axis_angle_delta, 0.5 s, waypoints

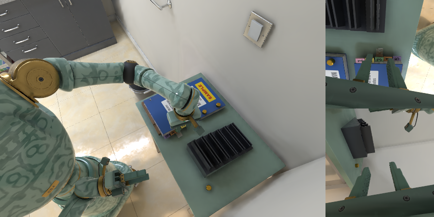R 402 206 129, 70 71 2, -8 5 100, 40. L 433 434 128, 0 0 -100, -65 -76 0, 30. Base. Camera 563 173 750, -34 41 -85, 84 53 -8

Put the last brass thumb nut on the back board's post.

right position: -0.1 0.1 0.0; rotation: -0.61 -0.65 -0.46 0.1
left position: -0.1 0.1 0.0; rotation: -0.60 -0.80 0.05 0.2
base: 0.1 -0.2 -1.1
